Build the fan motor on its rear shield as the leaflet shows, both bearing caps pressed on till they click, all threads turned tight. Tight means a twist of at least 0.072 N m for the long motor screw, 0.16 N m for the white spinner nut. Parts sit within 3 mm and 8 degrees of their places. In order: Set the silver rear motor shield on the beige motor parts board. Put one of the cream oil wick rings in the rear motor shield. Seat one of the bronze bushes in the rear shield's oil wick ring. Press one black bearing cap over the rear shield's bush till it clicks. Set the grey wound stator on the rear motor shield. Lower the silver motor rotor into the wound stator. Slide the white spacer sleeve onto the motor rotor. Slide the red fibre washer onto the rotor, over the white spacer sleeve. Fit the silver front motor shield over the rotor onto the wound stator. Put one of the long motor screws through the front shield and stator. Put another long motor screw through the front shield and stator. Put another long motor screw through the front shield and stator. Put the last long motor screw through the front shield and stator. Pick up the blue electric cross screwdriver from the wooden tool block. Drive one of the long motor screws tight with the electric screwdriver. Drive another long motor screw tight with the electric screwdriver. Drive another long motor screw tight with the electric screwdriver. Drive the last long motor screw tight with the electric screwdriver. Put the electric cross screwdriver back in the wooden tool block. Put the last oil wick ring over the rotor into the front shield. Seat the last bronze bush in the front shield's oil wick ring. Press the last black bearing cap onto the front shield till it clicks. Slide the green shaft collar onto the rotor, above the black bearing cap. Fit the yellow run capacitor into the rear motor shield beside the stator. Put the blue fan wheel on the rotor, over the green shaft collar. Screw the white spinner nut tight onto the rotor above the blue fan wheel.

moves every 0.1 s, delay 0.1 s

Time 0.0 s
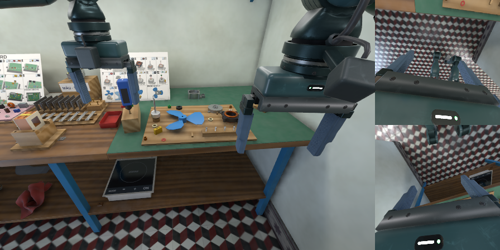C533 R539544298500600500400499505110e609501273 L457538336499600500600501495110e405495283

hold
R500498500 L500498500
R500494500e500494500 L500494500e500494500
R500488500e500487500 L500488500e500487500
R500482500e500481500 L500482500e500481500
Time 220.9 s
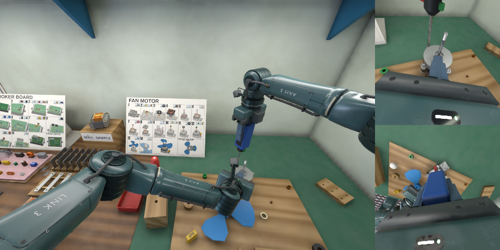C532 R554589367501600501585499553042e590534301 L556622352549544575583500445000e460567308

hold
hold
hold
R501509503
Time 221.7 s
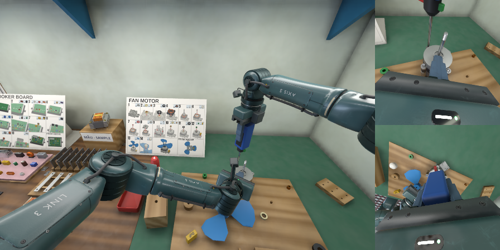C532 R554589367501600501585499553042e590534301 L556622352549544575584500445000e460567308

R501509503
R501509503
hold
hold
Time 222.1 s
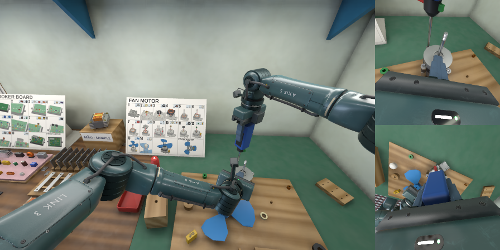C532 R554589367501600501585499553042e590534301 L556622352549544575584500445000e460567308

R502510503
hold
hold
hold
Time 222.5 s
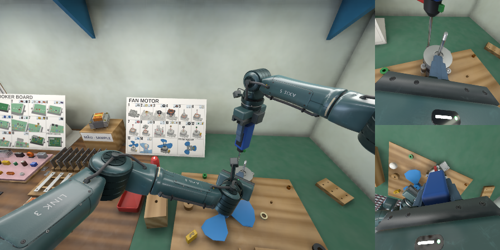C532 R555589367501600501585499553042e590534301 L556622352549544575584500445000e460567308

hold
hold
hold
hold
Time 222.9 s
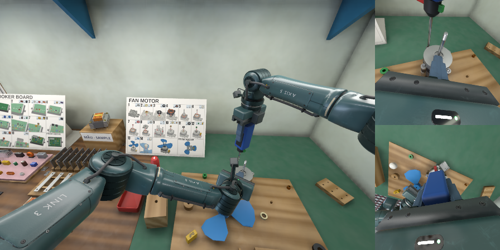C532 R555589367501600501585499553042e590534301 L556622352549544575584500445000e460567308

hold
R501509502
hold
hold
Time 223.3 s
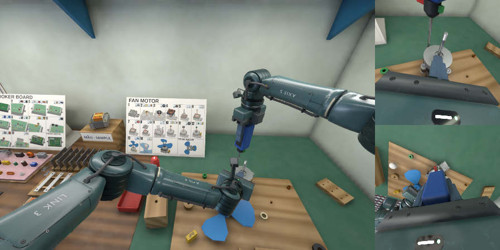C532 R554590367501600501585499553042e590534301 L555622352549544575584500445000e460567308

hold
R502510503
hold
hold
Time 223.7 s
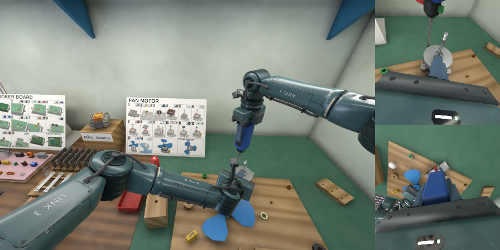C532 R554590367501600501584499554042e590534301 L556622352549544575583500445000e460567308

hold
hold
R502509503
hold
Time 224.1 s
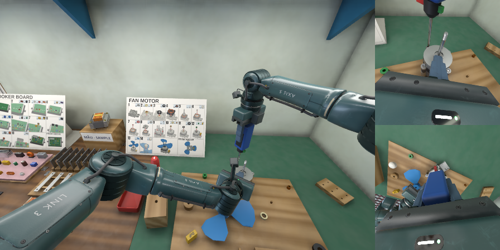C532 R554590367501600501584499554042e590534301 L556622352549544575584500445000e460567308

hold
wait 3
R501507502499499501500
R501503502499496501500
R501497502
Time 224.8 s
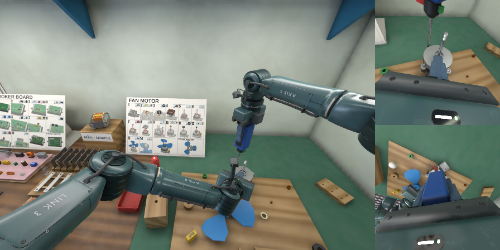C532 R554590367501600501583499556042e590534301 L555622352549544575584500445000e460567308

R500490502
R492490499499502500500
R484497495500504500500
R481502487500503500500
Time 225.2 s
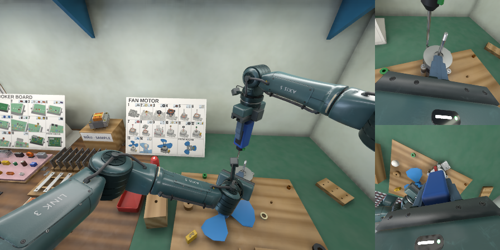C533 R551586365500600500584500554042e589533301 L555622352549544575584500445000e460567307

R483502481500502500500
R489503479
R496505481
R501507488
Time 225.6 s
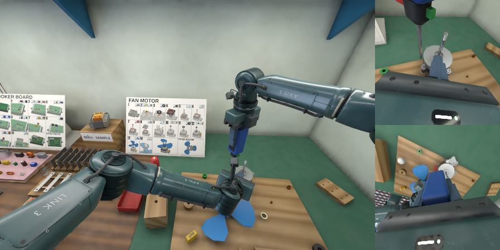C533 R545587355500600501585499553042e594532299 L556622352549544575583500445000e460567307

R502508493
R501508498
R501509500
hold
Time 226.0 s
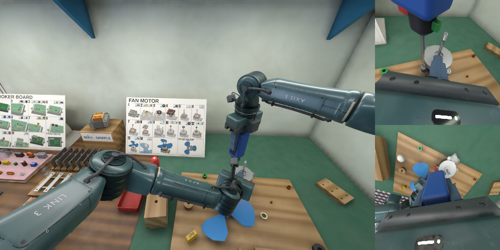C532 R546588353501600503585498553042e596533298 L555622352549544575584500445000e460567308

hold
hold
hold
hold
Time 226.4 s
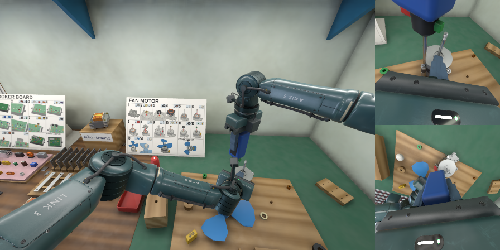C532 R546588353502600501585498553042e596533298 L555622352549544575584500445000e460567308

hold
hold
R502508501
R502504502
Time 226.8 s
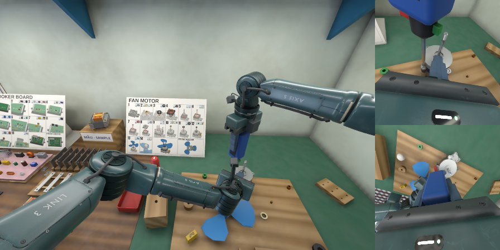C532 R545588353500600501585499553042e596533298 L555622352549544575584500445000e460567308

R503504503
R503503504
R502503505
R500503505
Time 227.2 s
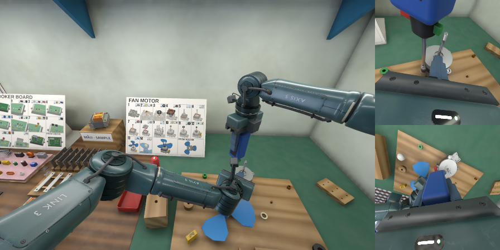C533 R546588353499600500585500553042e596533298 L556622352549544575583500445000e460567308

R499503504
R499503503500500500500
R500502502
R500502500
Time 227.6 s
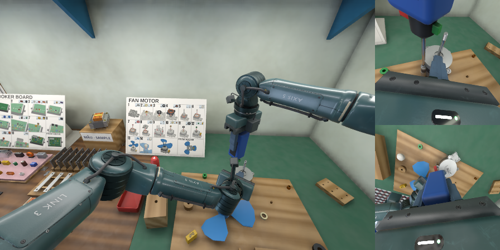C533 R545588353501600500585499553042e595533298 L555622352549544575584500445000e460567308

R501502500
R503503501
R502502503
hold
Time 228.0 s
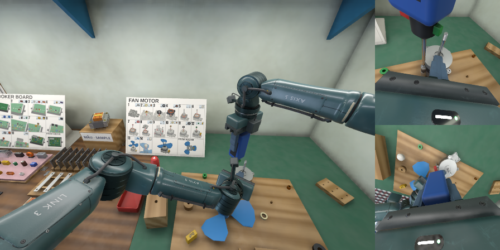C533 R546588353500600501585499553042e596533298 L556622352549544575583500445000e460567307

R500503503
hold
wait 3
R501505503
R501507503
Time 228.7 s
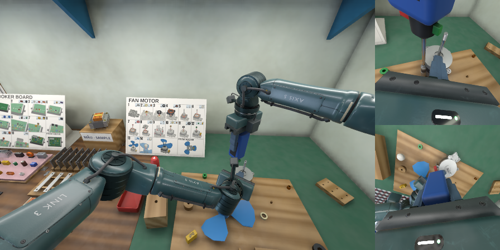C533 R545588353500600501585499553042e596533298 L555622352549544575584500445000e460567308

hold
R501508503
hold
R501509503
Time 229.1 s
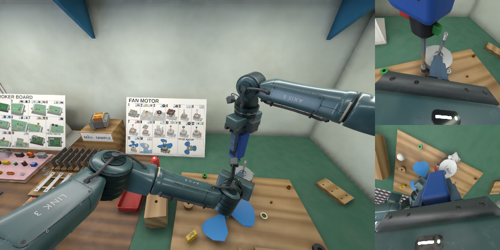C532 R545588353500600501585499553042e596533298 L555622352549544575584500445000e460567308

hold
hold
hold
hold
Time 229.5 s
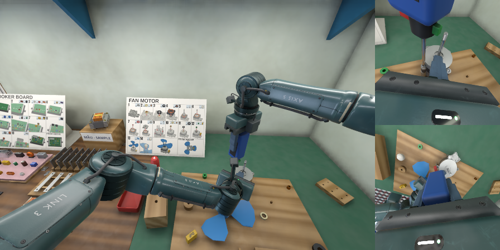C532 R545589353501600501585499553042e596533298 L555622352549544575584500445000e460567308

hold
hold
hold
hold
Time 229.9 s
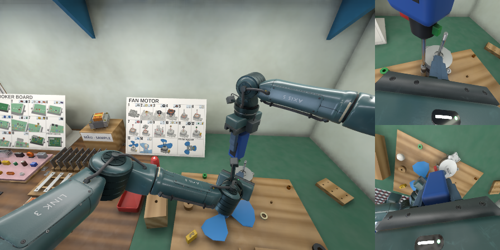C532 R545589353501600500585499553042e596533298 L555622352549544575584500445000e460567308

R502509503
hold
hold
hold
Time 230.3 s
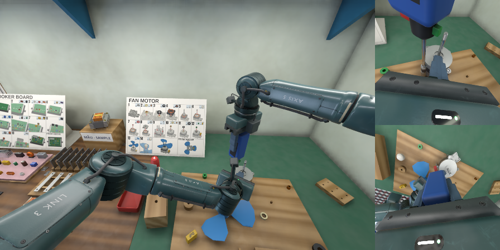C532 R545589353500600500585499553042e596533298 L555622352549544575584500445000e460567308

hold
hold
hold
hold
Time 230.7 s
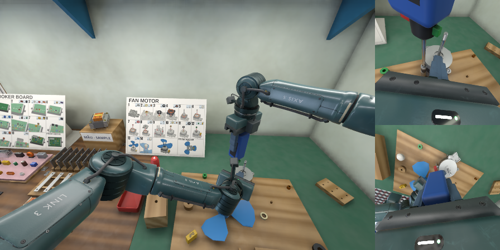C532 R545589353500600500585499553042e596533298 L555622352549544575584500445000e460567308

R501509503
hold
hold
hold
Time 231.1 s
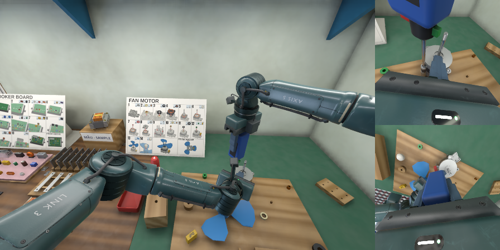C532 R545589353500600500585499553042e596534298 L555622352549544575584500445000e460567308

hold
hold
hold
hold
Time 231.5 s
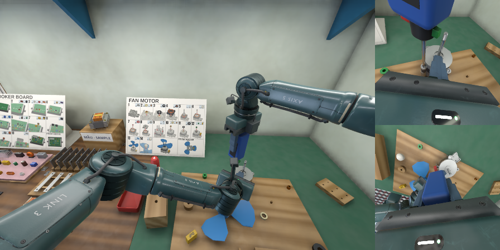C532 R545589353501600500585499553042e596534298 L555622352549544575584500445000e460567308

hold
R501508503
hold
R502509502
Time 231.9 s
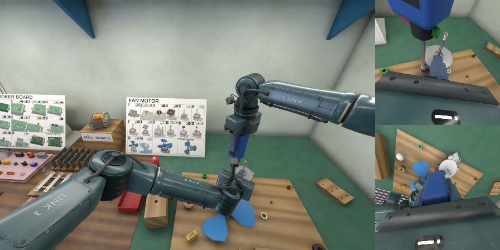C532 R545589353501600500584499554042e595534298 L555622352549544575584500445000e460567308

hold
hold
hold
hold
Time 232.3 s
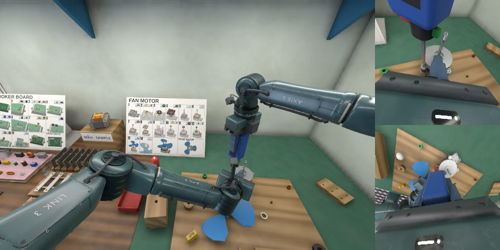C532 R545589353501600501584499554042e596534298 L556622352549544575583500445000e460567308

hold
hold
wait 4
R501505503499499501500
R501501503499496501500
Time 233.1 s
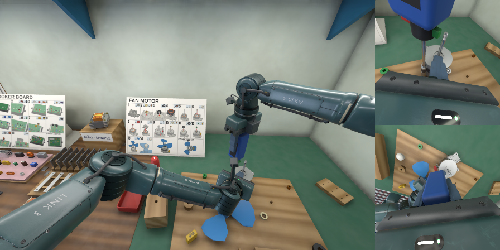C532 R545589353500600501584499554042e596534298 L555622352549544575584500445000e460567308

R501494503
R501488502
R501489502
hold
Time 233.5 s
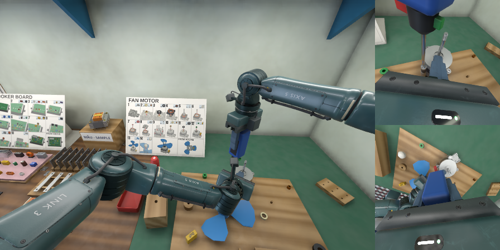C533 R545586353500600500582500557042e596532298 L555622352549544575584500445000e460567308

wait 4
R501502503
hold
hold
hold
L496519498
L496512498
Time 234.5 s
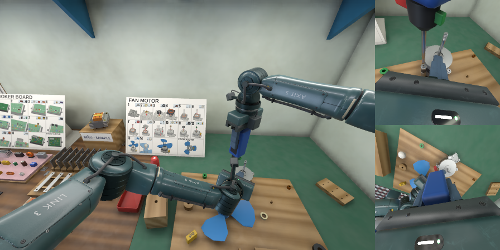C533 R545586353500600500582500557042e596532298 L555622352549544575583500445000e460567307

L496501498
L495490494e496484506
L490482484
L483481472
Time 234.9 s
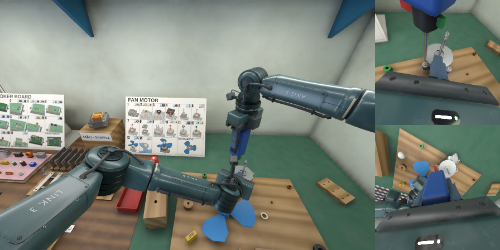C533 R545586352500600500582500557042e595532296 L553619349548549573584500445000e458563308

R499499500 L478483466
L477484466e480492503
L478484465e482491503
L477484468500500500540e483492502
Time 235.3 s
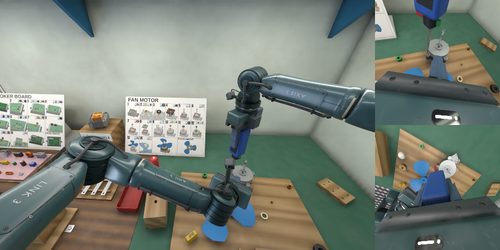C533 R545586353500600500582500557042e595532297 L544611334548550572584500445000e448558310

L474486481498500501540e478489502
L470488495497500502540e472486501
L461486503495500503540e462480499
L453484504494500504536e452474496
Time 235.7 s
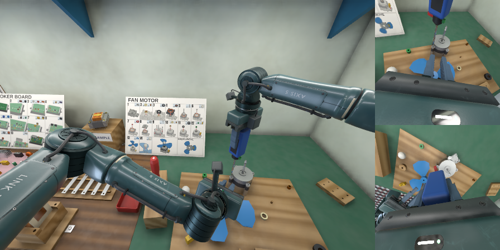C533 R545586353500600500582500557042e595532297 L531605328547553571583500445025e435551311

L449481504494500504500e449473490
L449481504494499504500e448472486
L449481504494499504500e449470480
R500500499 L449483503493500505500e448472474
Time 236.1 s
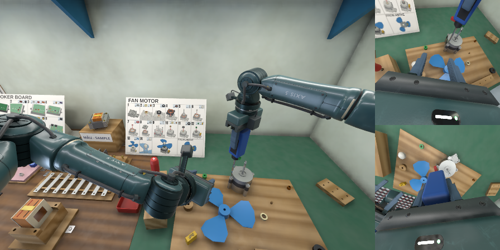C533 R545586353500600500582500557042e595532297 L510597330543562566584500445056e413539305

R499490499500499499500 L448481504493500505500e449472468
R494483497500497499500 L449481504494500504500e455475464
R478485492500490500500 L448480504494500504500e456478459
R462494486500483500500 L448482503493500504500e460484456
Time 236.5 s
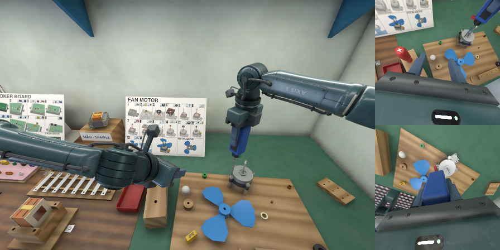C533 R544582352500600500581500558042e595530297 L490589331539570560584500445056e396530294

R453498483500479500500 L449482504494500504500e466489456
R451499481500477500500 L448481504494499505500e470496457
R451499480500477500500 L449481503493500505500e475502460
R450499480500476500500 L449481503493500504500e478507462
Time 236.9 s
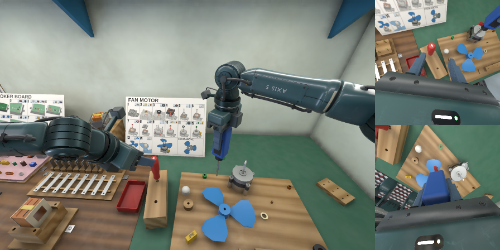C533 R523581344500600500557500582042e583529302 L465580333534578552584500445056e378526270

R450499481500477500500 L448481503493500504500e483507466
R451500482499477500500 L451482502494500505500
R451499482499477501500 L460486502495500504500
R451499481500477501500 L471490502496500503500
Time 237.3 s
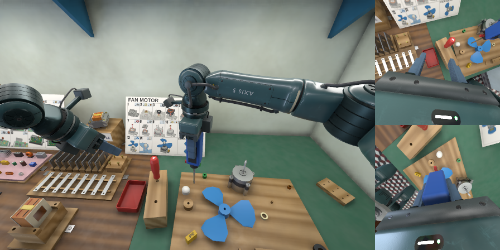C533 R504581337501600500530500596042e571529304 L446572334530584545584500445056e373529260

R451500481500478500500 L482494501
R454502482500479500500 L490497501499500501500
R471509489500486500500 L496499501
R488515495500494500500
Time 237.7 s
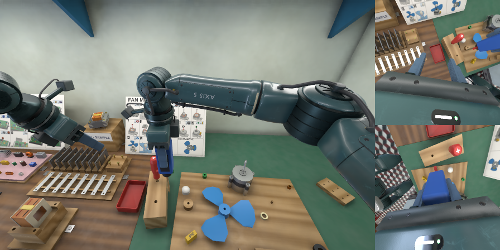C533 R483581329500600500496500600042e554529305 L437569335528586542584500445056e372530256

R498513500
R500508500
R500504500 L500500499
hold
